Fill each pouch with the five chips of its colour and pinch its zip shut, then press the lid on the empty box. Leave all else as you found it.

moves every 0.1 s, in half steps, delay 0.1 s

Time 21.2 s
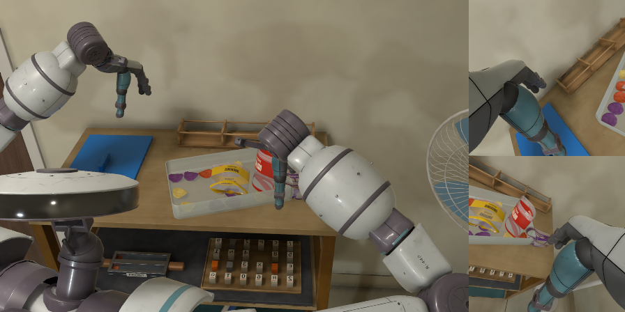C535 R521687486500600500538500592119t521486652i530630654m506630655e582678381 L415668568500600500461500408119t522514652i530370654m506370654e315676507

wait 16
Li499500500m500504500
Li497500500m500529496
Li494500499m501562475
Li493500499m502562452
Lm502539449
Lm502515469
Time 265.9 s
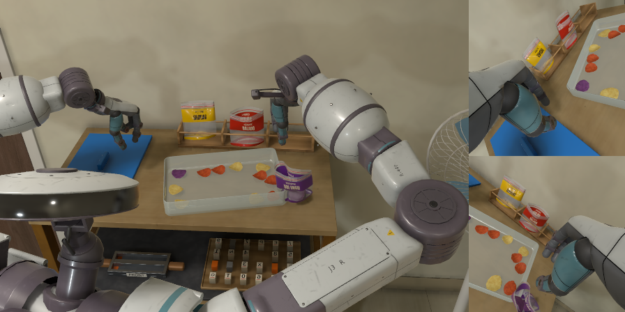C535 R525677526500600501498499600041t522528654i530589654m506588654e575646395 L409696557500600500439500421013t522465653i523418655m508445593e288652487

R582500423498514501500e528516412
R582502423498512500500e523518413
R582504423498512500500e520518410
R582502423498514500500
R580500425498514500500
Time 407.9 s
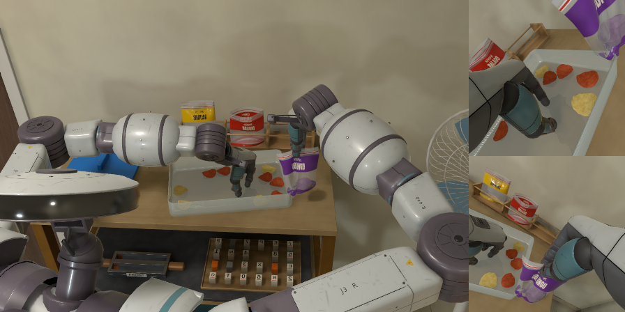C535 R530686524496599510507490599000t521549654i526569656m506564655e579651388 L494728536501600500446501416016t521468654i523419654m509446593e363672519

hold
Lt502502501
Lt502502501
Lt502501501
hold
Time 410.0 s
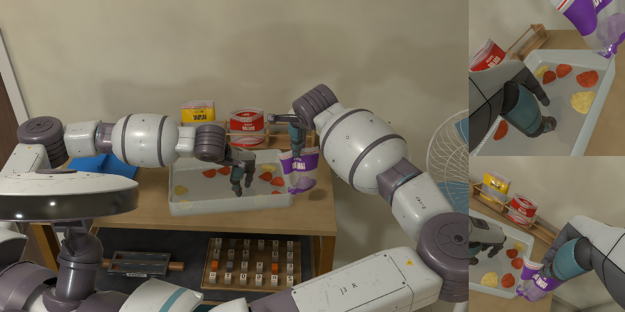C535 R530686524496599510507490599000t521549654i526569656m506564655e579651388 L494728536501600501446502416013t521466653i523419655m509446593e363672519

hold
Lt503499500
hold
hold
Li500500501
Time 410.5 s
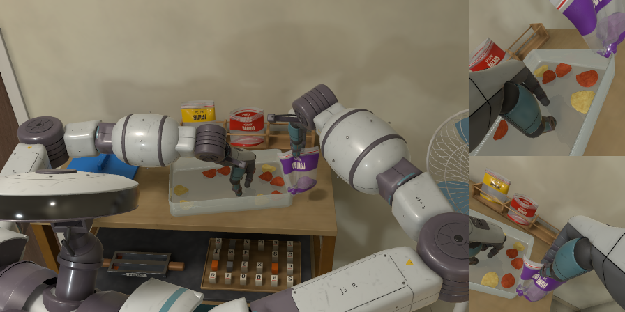C535 R530686524496599510507490599000t521549654i526569656m506564655e579651388 L494729536501600501446501416013t521465653i523419654m509446593e363672519

hold
hold
hold
Lt503500501
Li500499500
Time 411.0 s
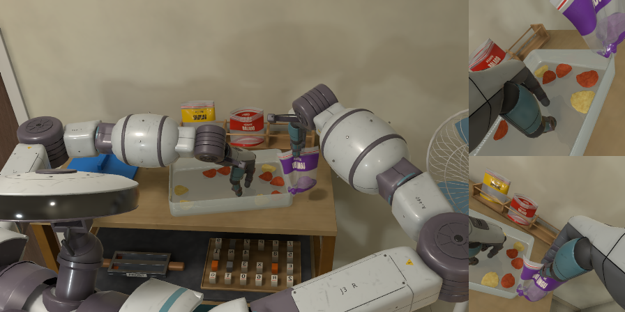C535 R530686524496599510507490599000t521549654i526569656m506564655e579651388 L494729536501600501446502416012t521465653i523419655m509446593e363672519

hold
Li499499500
Li499499500
hold
hold
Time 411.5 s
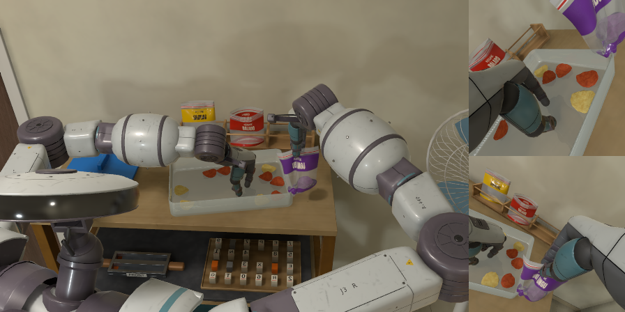C535 R530686524496599510507490599000t521549654i526569656m506564655e579651388 L494728536501600501446501416012t521465653i523419655m509446593e363672519

hold
hold
hold
hold
Lt503501501
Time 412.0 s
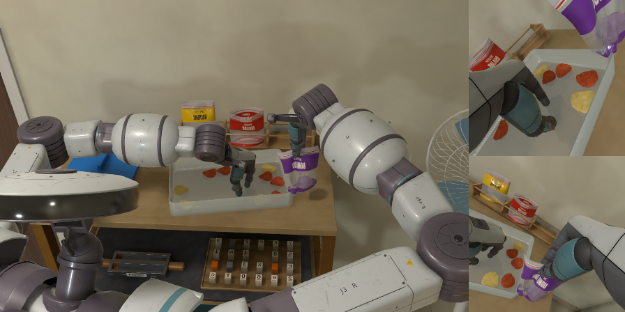C535 R530686524496599510507490599000t521549654i526569656m506564655e579651388 L494728536501600501446501416012t521465653i523419655m509446593e363672519

Li500498500
Lt503502501
hold
hold
Li499500500
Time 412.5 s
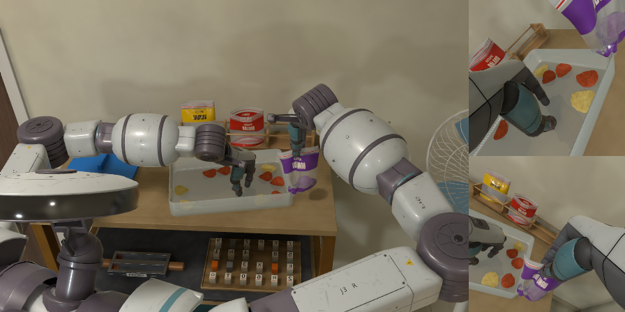C535 R530686524496599510507490599000t521549654i526569656m506564655e579651388 L494728536501600501446501416012t522464653i523418655m509446593e363672519

hold
hold
Lt502503500
hold
hold
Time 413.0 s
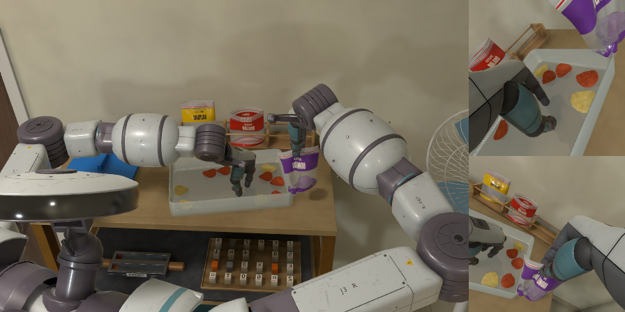C535 R530686524496599510507490599000t521549654i526569656m506564655e579651388 L494729536501600501446501416013t522465653i523418655m509446593e363672519

hold
hold
Lt502502501
Li499500501
hold
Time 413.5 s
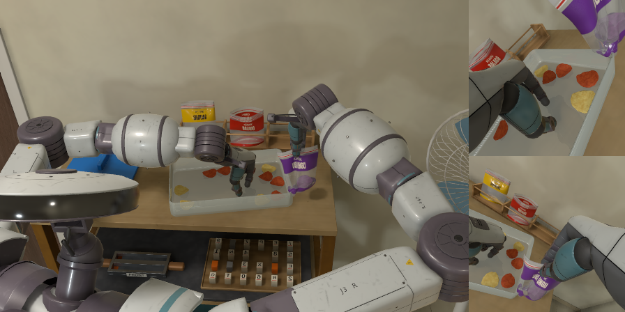C535 R530686524496599510507490599000t521549654i526569656m506564655e579651388 L494729536501600501446502416013t521465653i523419655m509446593e363672519

hold
Lt502501501
hold
Li499498500
hold
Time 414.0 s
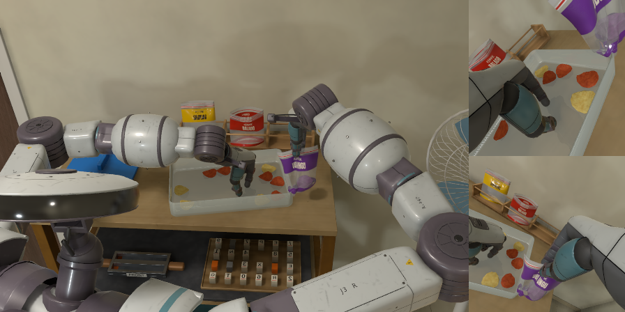C535 R530686524496599510507490599000t521549655i526569656m506564655e579651388 L494728536502600502446502416013t521465653i523419655m509446593e363672519

hold
hold
hold
hold
hold
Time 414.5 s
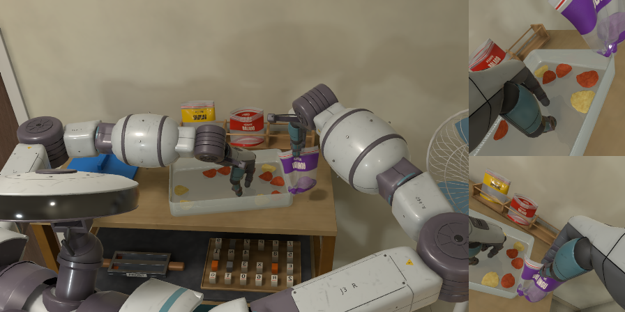C535 R530686524496599510507490599000t521549655i526569656m506564655e579651388 L494728536501600501446502416013t521465653i523419655m509446593e363672519

hold
Lt502502501
hold
hold
Li500499499
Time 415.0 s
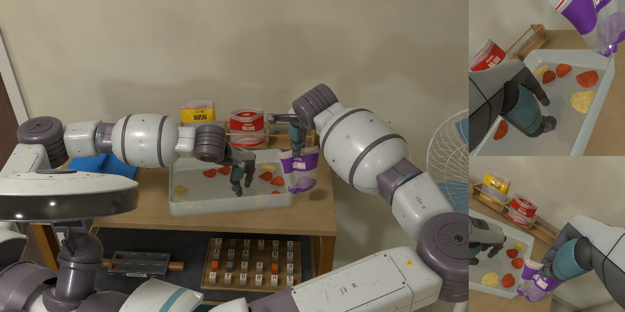C535 R530686524496599510507490599000t521549655i526569656m506564655e579651388 L494728536501600501446502416012t521465653i523419655m509446593e363672519

hold
hold
hold
Li500500501
Li500501501
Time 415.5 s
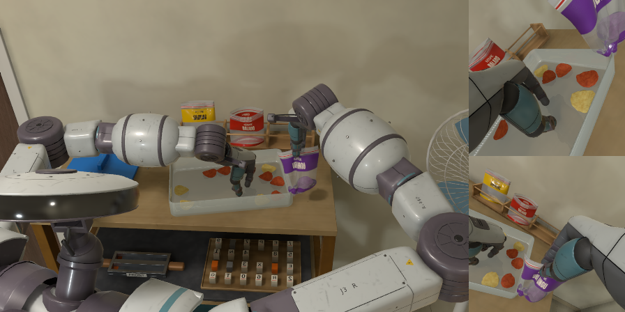C535 R530686524496599510507490599000t521549655i525569656m506564655e579651388 L494729536501600501446501416012t522465653i523418654m509446593e363672519

hold
hold
hold
hold
hold
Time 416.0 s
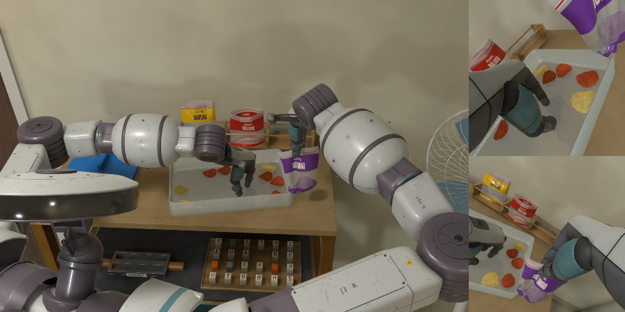C535 R530686524496599510507490599000t521549655i525569656m506564655e579651388 L494728536501600501446502416012t522465653i523419655m509446593e363672519

hold
hold
Lt502503501
hold
R501494502
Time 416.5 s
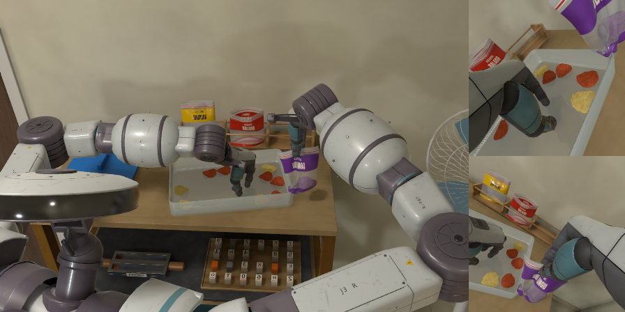C535 R530686524496599510507490599000t521549655i525569656m506564655e579651388 L494728536501600501446502416012t522465653i523419655m509446593e363672519

R501490502 Lt501503501
R501488502 Li500500499
R501490504
hold
R501492502 Li500499500
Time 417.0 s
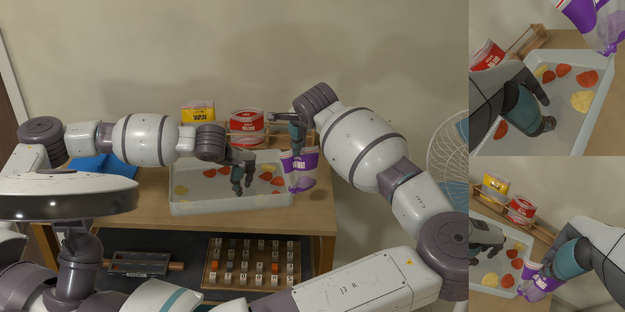C535 R530685524496599510507490599000t521549655i525569656m506564655e579650388 L494729536501600501446501416012t521465653i523419654m509446593e363672519

hold
Li500500501
hold
L498528500t502504501
hold
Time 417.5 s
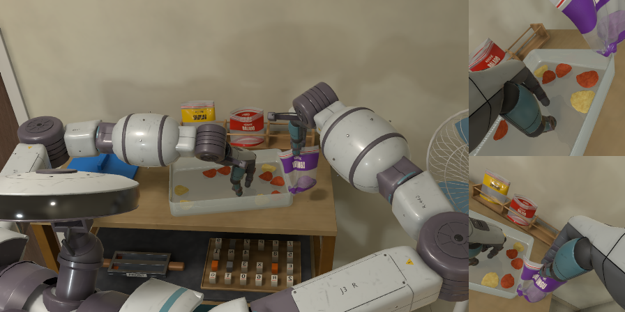C535 R530685524496599510507490599000t521549655i525569656m506564655e579650388 L494728536501600501446501416012t521465653i523419655m509446593e363672519

hold
R501490502
R501486502 Li499499500
R501486502
R501486502
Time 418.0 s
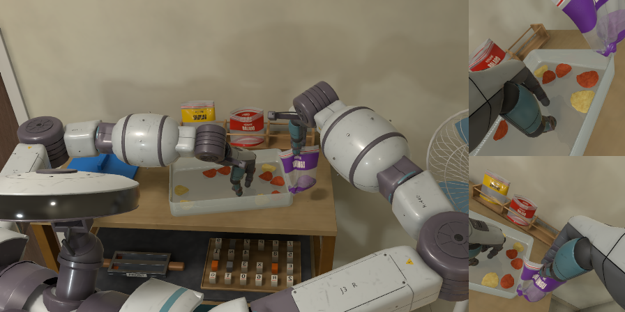C535 R530684524496599510507490599000t521549655i525569656m506564655e579650388 L494728536501600501446502416012t521464653i523419655m509446593e363672519

R500486502
Re498490500
hold
Lt502505502
hold
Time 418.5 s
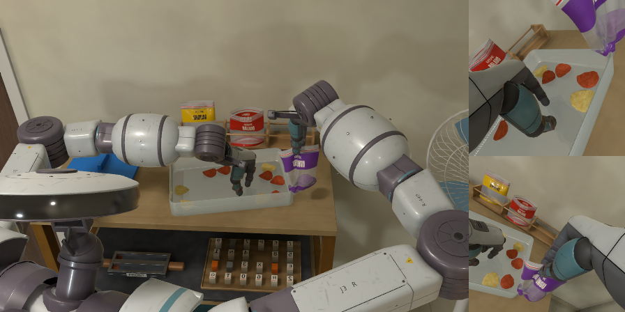C535 R530684524496599510507490599000t521549655i525569656m506563655e578649388 L494728536502600501446502416012t521464653i523418655m509446593e363672519

hold
Lt501507501
hold
R501488502
R501486502 Lt501507501
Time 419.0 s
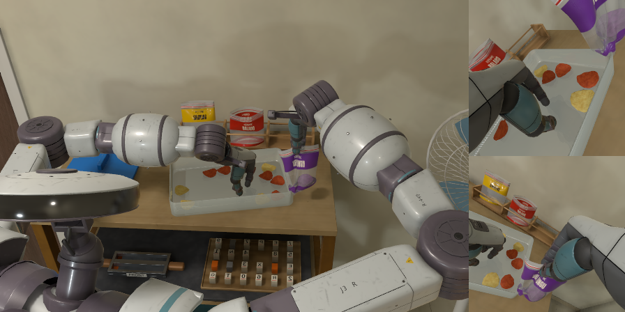C535 R530684524496599510507490599000t521549655i525569656m506563655e578649388 L494728536501600501446502416012t522464653i523419655m509446593e363672519

R500484502
R500482500
R502482500
Lt501507502
Rt503532487
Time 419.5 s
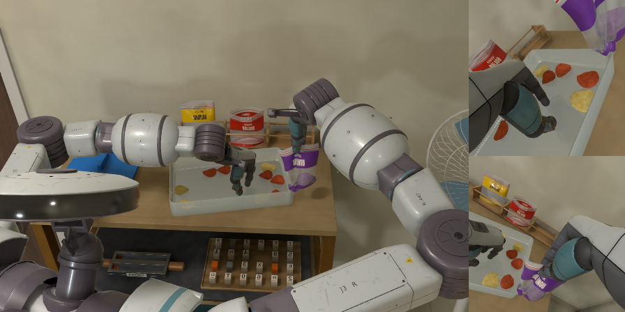C535 R530682524496599510507490599000t522549655i526569656m506563655e578649388 L494728536502600502446502416012t522465653i523419655m509446593e362672519

hold
hold
R500488502
hold
hold
hold
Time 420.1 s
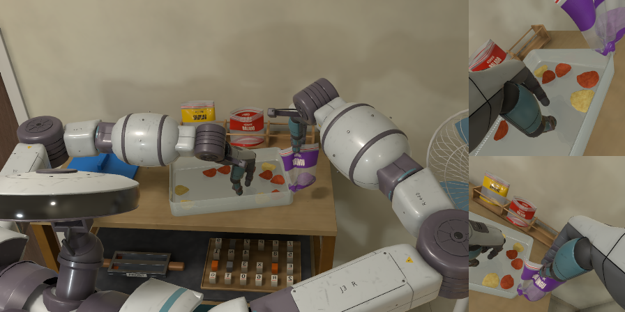C535 R530682524496599510507490599000t522549655i525569656m506563655e578649388 L494728536502600501446502416012t522465653i523419655m509446593e363672519

hold
hold
hold
hold
Lt501508501
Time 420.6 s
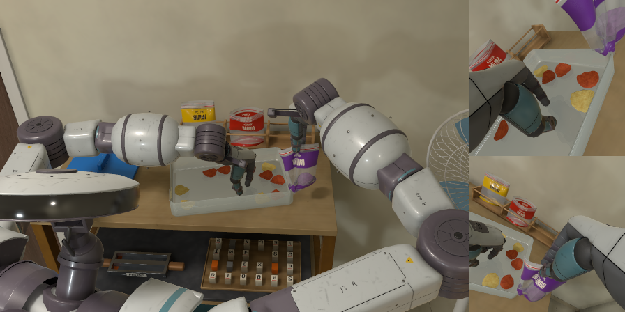C535 R530682524496599510507490599000t522549655i525569656m506563655e578649388 L494728536502600501446502416012t522465653i523419655m509446593e363672519

hold
hold
Lt500507502
hold
hold
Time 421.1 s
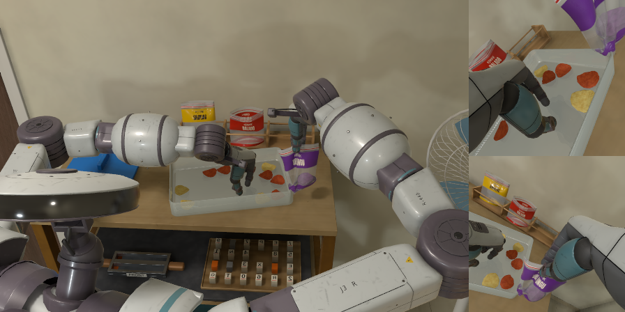C535 R530682524496599510507490599000t522549655i526569656m506563655e578649388 L494728536502600502446502416012t522465653i523419655m509446593e362672519

hold
hold
hold
hold
Li499499501
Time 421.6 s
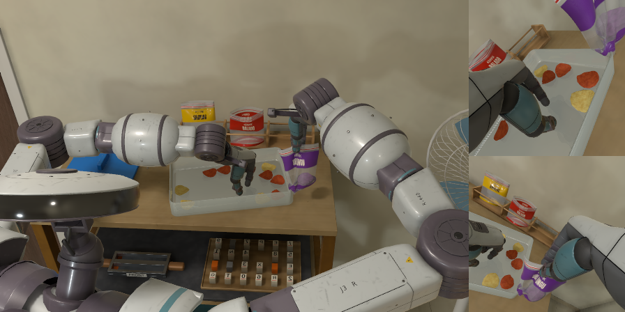C535 R530682524496599510507490599000t522549655i526569656m506563655e578649388 L494728536502600501446502416012t522465653i523419655m509446593e363672519

hold
hold
Lt500508501
Li499497500
hold
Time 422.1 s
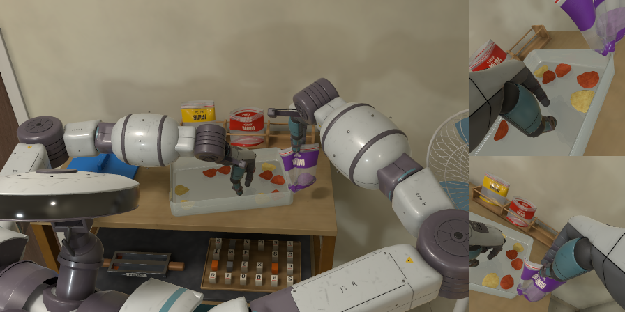C535 R530682524496599510507490599000t522549655i525569656m506563655e578649388 L495728536502600502446503416012t522465653i523420655m509446593e362672519

hold
Lt500508502
hold
hold
hold
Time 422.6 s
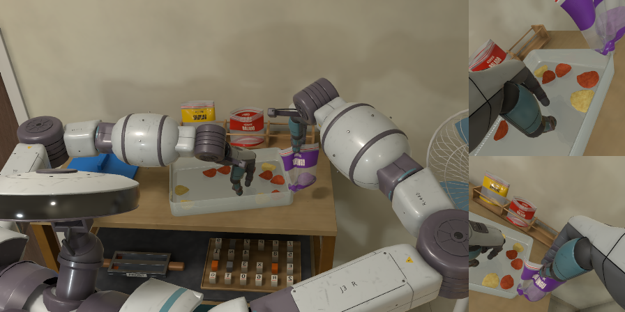C535 R530682524496599510507490599000t522549655i525569656m506563655e578649388 L494728536502600501446502416012t522465653i523419655m509446593e362672519

hold
hold
hold
hold
hold
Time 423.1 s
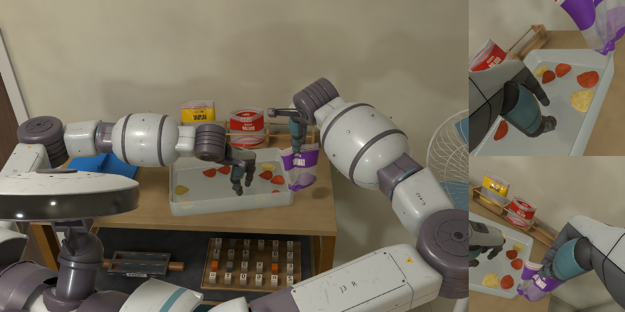C535 R530682524496599510507490599000t522549655i525569656m506563655e578649388 L494728536502600501446502416012t522465653i523419655m509446593e363672519

Li500497500
hold
hold
hold
Lt499509502
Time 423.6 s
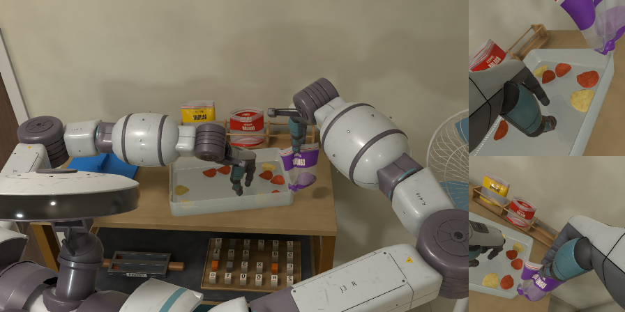C535 R530682524496599510507490599000t522549655i525569656m506563655e578649388 L494728536501600501446501416012t522464653i523418654m509446593e363672519

Li499498501
Lt499510502
hold
hold
hold
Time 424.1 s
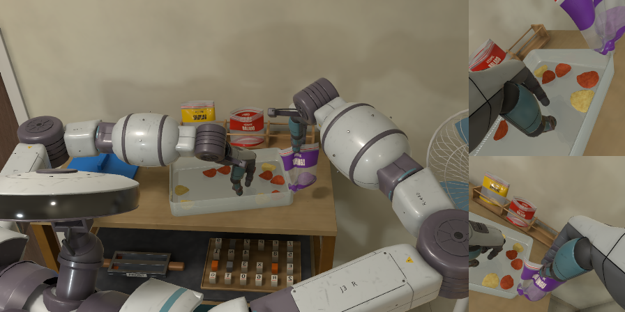C535 R530682524496599510507490599000t522549655i525569656m506563655e578649388 L494728536501600501446502416012t521464653i523419655m509446593e363672519

hold
hold
hold
Lt500510501
hold
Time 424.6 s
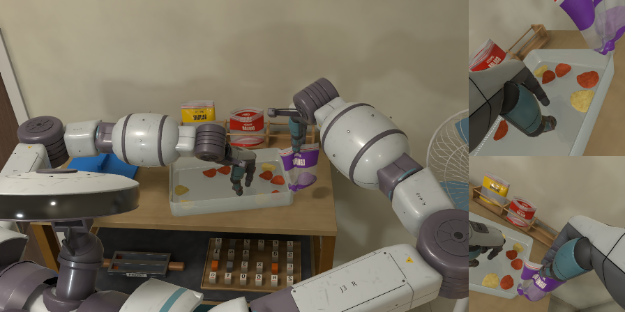C535 R530682524496599510507490599000t522549655i525569656m506563655e578649388 L494728536501600501446502416012t521464653i523419655m509446593e363672519

hold
hold
hold
hold
hold
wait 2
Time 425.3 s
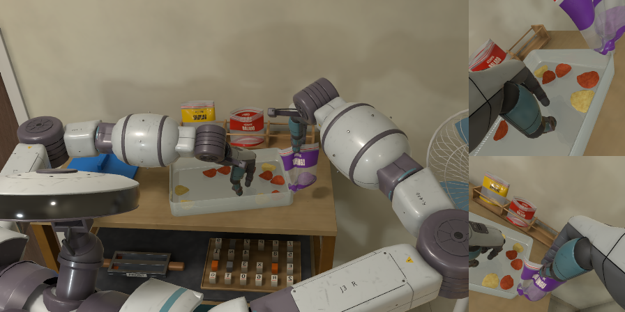C535 R530682524496599510507490599000t522549655i525569656m506563655e578649388 L495728536502600502446502416013t521465653i523419655m509446593e363672519

hold
hold
hold
hold
hold
Lt499508502
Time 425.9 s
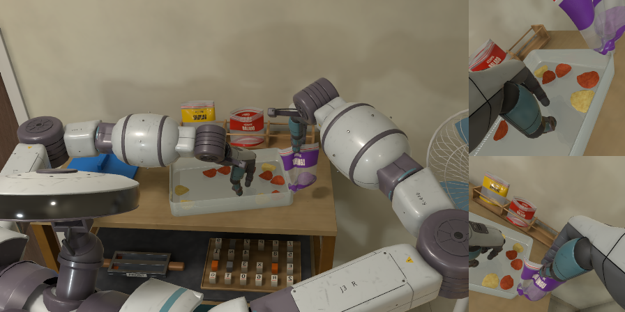C535 R530682524496599510507490599000t522549655i525569656m506563655e578649388 L495728536502600502446502416013t521465653i523419655m509446593e363672519

hold
Li499496500
hold
hold
hold
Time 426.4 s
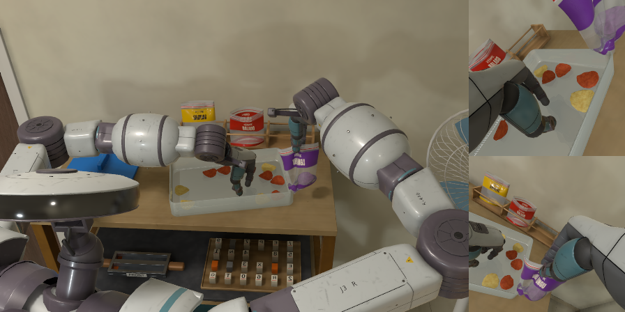C535 R530682524496599510507490599000t522549655i525569656m506563655e578649388 L494728536501600501446502416012t521464653i523418654m509446593e363672519

Lt500509502
hold
Li500498501
hold
hold
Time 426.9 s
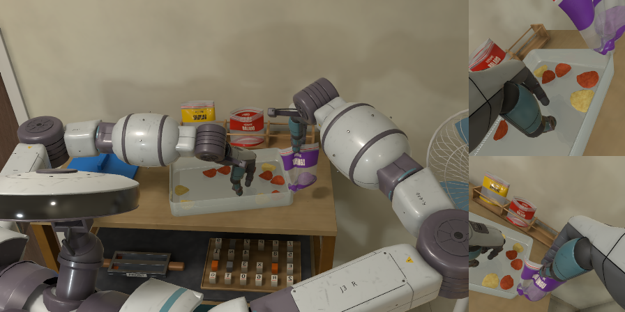C535 R530682524496599510507490599000t522549655i525569656m506563655e578649388 L494728536501600501446501416012t521465653i523418655m509446593e363672519

Li499498501
hold
R501490494502500500500 Li499498501
R502492484504500499500
R504494474506500499500
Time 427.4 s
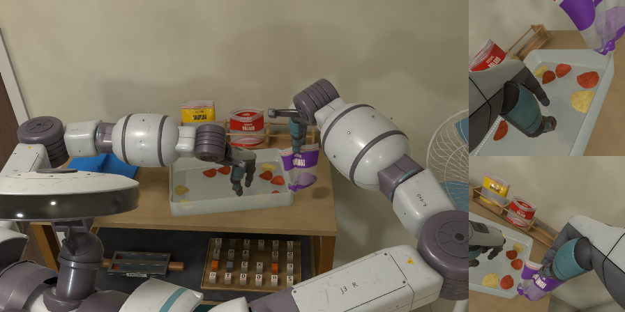C535 R530682523496599511507489599000t522549655i525569656m506563655e578649387 L495728536502600501446502416012t521465653i523419655m509446593e363672519

R505496472506500499500
R505496472506500499500
R502496474506500501500 Li499497500
R502496474506500501500
R503498472506500499500
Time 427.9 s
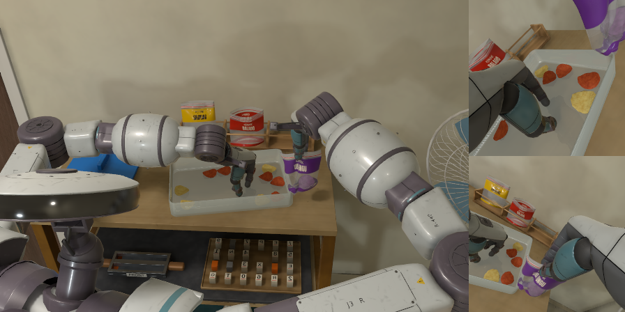C535 R531683516496598518507483598000t522549655i525569656m506563655e581652378 L494728536502600501446502416014t522467653i523419655m509446593e363672519

R501500469508500500500e506506458
R499502469511500498500e507512454 Lt498505501
R497502468511500498500e507516454 Lt498504501
R495506468508500500500e504512460 Lt497502501
R497506468508500500500m501491495e505514454 Lt497501501
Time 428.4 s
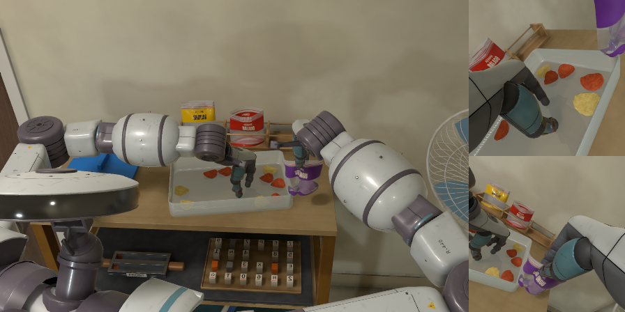C535 R531685508497596527507474596000t522549655i525569656m506563655e583656367 L495728536501600500446501416018t523470654i523418655m509446593e363672519

R498508467509500498500e502514457 Lt497499500
R503508470510500500500 Lt496499500
R513510472507500504500 Lt495497499i500501500
R521510480504500507500 Lt495496499
R529510491502500511500 Lt495495499
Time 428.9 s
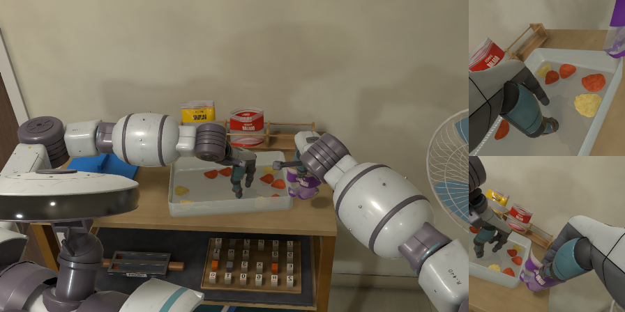C535 R532688501496594535507465594000t522549655i525569656m506563655e584661356 L495728536501600500446500416019t523471655i523417655m509446593e363672519

R534510496501500513500 Lt495493498i500502499
R535510498499498512500 Lt495492498
R535510498499498512500 Li500502499
R535512498499500512500 Lt495491499
R536512503499500512500
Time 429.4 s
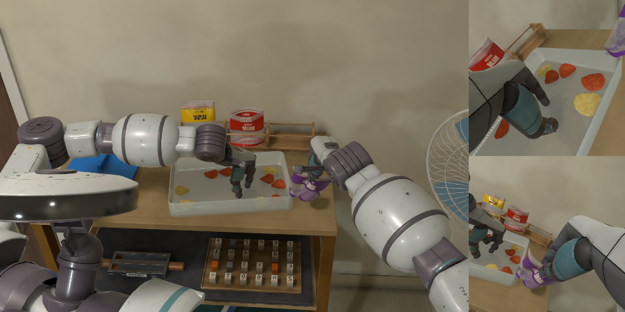C535 R540690500484592536510465593000t522549655i525569656m506563655e584665348 L494729535501600500446500416017t523469654i523419654m509446593e363672519

R538510505499500512500 Lt494490498
R534508512496498509500 Lt494490498i500500501
R530506522490498508500 Lt494490498i500499501
R524502528488498505500e504488536
R519502531487500503500e501486539 Lt498495499
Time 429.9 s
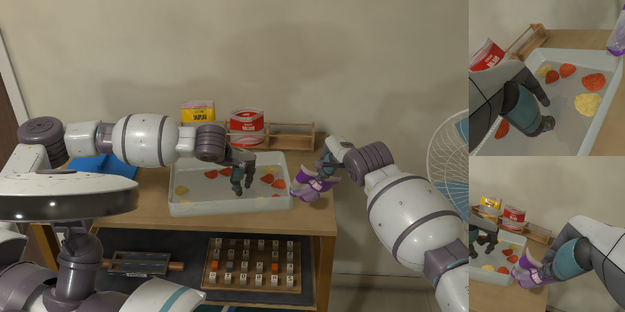C535 R546692504476591533512469594000t522549655i525569656m506563655e584665349 L494729535501600500446501416009t519462653i524421654m509446593e363672519

R519500531487500503500e500484543 Li499497501
R519502531487498503500e500486543 Lt500499500i499496501e502508500
R519502533487498503500e500490543 Lt501501501i499495501
R519502533487500503500e497488545 Lt502502501
R519500533487500503500e497486547 Lt502503501i498495501
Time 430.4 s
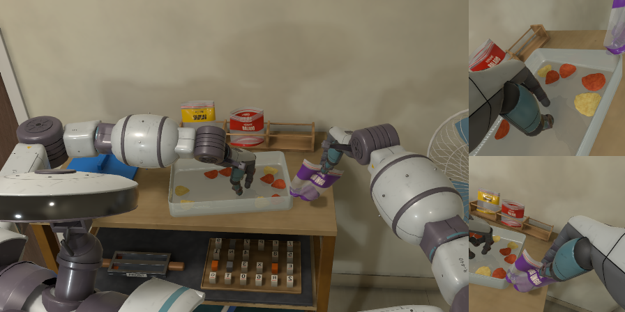C535 R549691512472594522511481598000t522549655i525569656m506563655e584661363 L494729536502600502446502416006t519460652i524421655m509446593e363672519

R519502533487498503500e496488542 Lt503504501i499494501
R514502526491498504500e498494534 Lt503505501i499494501
R511502513496500501500e498498518 Lt503506502
Re500498502 Lt503507502i498494501
R506504499 Lt502508502i498494501
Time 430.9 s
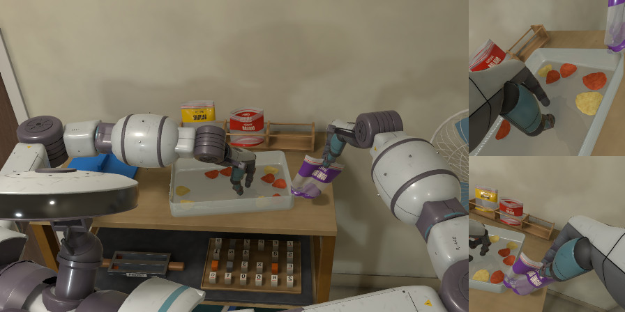C535 R551691517470594516510487599000t522549655i525569656m506563655e583660370 L494729536502600502446503416007t521460652i523419655m509446593e362671519

Lt502510502
Lt502511502
Lt502512502
R506502501 Lt502513503
Lt502513503
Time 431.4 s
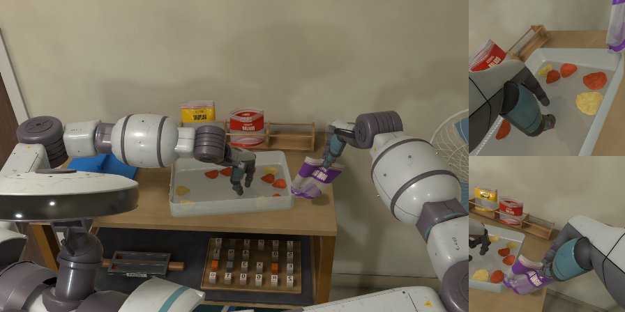C535 R551691517470594516510487599000t522549655i526569656m506563655e583660370 L494729536502600502446503416009t522461652i523418655m509446593e362672519

Lt502513502
hold
Lt501512502i499498500
hold
Li499499500
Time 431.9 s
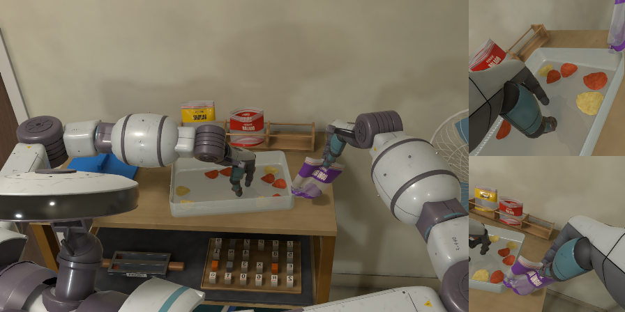C535 R551691517470594516510487599000t522549655i526569656m506563655e583660370 L494728536502600501446502416016t522467653i523416655m509446593e362672519

Li499500500
Lt501507501i500501500
Li499502500
Lt500504501i500503500
Lt500502501
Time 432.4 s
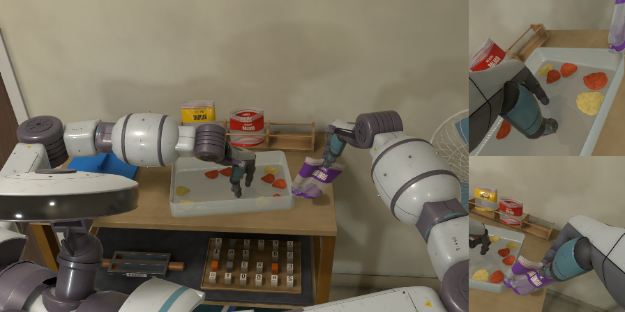C535 R551691517470594516510487599000t522549655i526569656m506563655e583660370 L494728536501600501446501416020t522471654i522415656m509446593e363671519

Lt500500501i500504499
Lt500499501
Lt499499500i500503499
Lt499499500i500501500
Lt499499500i500499500
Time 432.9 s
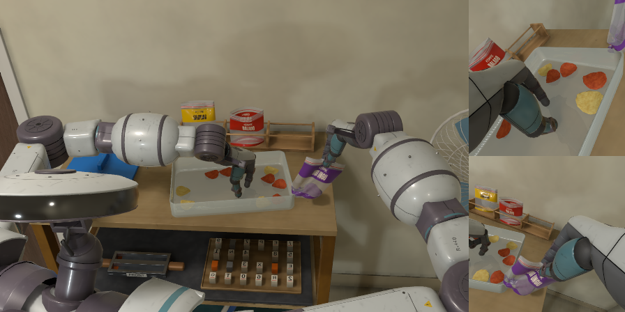C535 R551691517470594516510487599000t522549655i526569656m506563655e583660370 L494728536501600500446501416016t522469654i523419655m509446593e363671519

Lt499498500i500499500
Lt499497499
hold
Lt499496499
hold
Lt499495500
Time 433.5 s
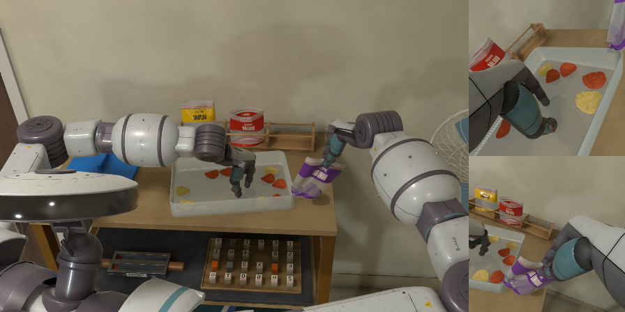C535 R551691517470594516510486599000t522549655i526569656m506563655e583660370 L494729536501600500446501416016t522468653i523419655m509446593e363671519

Lt499494500
hold
Lt499494499
Lt499494499
Lt499494499
